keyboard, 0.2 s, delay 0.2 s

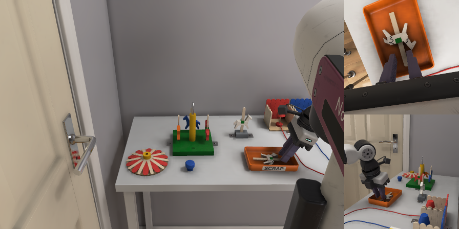R 345 551 724, -37 93 6, 15 0 99, 22. Camera 1383, -1 48 88, 100 2 0

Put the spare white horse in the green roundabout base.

> a7 r17 w13 k2 e6 l1
